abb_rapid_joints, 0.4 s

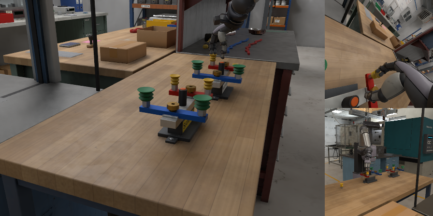R joints 161 14 -27 119 95 18 -76, 431 -402 1007, 2 -2 -100, 58 -82 3, 52, tips 13 7 105, 20 72 105, 5 71 104, -8 34 55. Torso joints 774. Base. Camera 333 636 1204, 25 -90 -37, -96 -28 2
MoveAbsJ [160.6,13.5,-26.5,118.8,94.9,17.8,-76.5], vmax, fine, tool0;
g_MoveTo 52.4;
Set_thumb [12.8,6.8,104.5];
Set_index [20.0,72.4,105.2];
Set_middle [5.3,71.1,104.3];
Set_ring [-8.2,33.7,55.2];
Set_torso [773.9];
Set_base [0.0,0.0,0.0];

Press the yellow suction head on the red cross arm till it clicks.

MoveAbsJ [162.5,16.7,-25.4,118.0,99.6,20.8,-83.5], vmax, fine, tool0;
g_MoveTo 42.6;
Set_thumb [12.8,11.3,104.5];
Set_index [19.9,66.4,105.0];
Set_middle [5.3,67.6,105.7];
Set_ring [-8.2,33.7,55.0];
Set_torso [773.1];
Set_base [0.1,-0.1,0.0];
